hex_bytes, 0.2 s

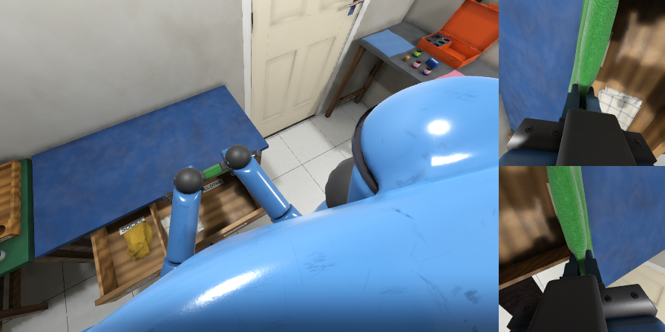R -82 685 378, -22 89 40, -44 -45 78, 14. L -217 684 302, -22 89 40, 44 45 -77, 14. Base. Camera 1543, 0 88 47, 100 0 0

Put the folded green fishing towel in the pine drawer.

84B6A09C98A58067EBEC07AD9619D17677FC805EC7800800800
